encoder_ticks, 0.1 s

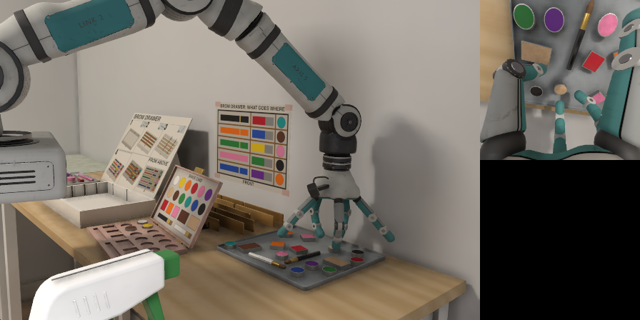R joints 7 56 74 0 50 -68, 704 -76 44, -1 0 -100, 48 87 0, 62, tips 0 -47 147, 112 -36 129, 21 29 147, -21 28 147, -113 -37 129. Torso joints 680. Base. Camera 111 -809 347, 44 89 -15, 90 -44 2
2126,2690,2892,2051,2614,1273,62,0,-47,147,112,-36,129,21,29,147,-21,28,147,-113,-37,129,680,0,0,2048

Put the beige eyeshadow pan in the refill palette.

2121,2705,2868,2052,2621,1278,46,0,-35,147,112,-36,129,17,23,147,-18,24,147,-112,-37,129,681,0,0,2048
